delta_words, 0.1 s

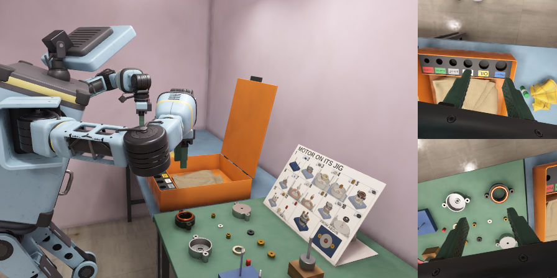R -80 352 929, 0 100 -1, -38 1 92, 60. L -295 340 1317, 0 100 0, -22 0 98, 49. Base. Camera 642, 1 28 96, 100 -5 0

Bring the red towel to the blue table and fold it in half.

R left 1 near 1 tipaway 0 L left 1 up 1 near 1 tipaway 0 B499484500
